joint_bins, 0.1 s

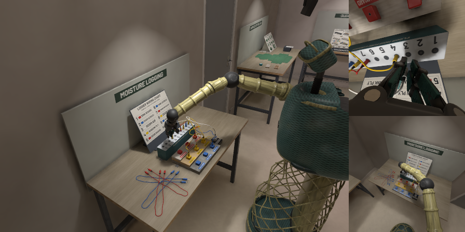R joints 109 -14 45 54 -67 -68 100, 933 195 173, 30 -25 -92, 65 76 1, 11. Torso joints 731. Base. Camera 300 1427 1166, 37 -77 -52, -91 -40 -5

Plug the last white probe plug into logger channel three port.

128 127 127 130 128 129 130 0 128 128 128 128
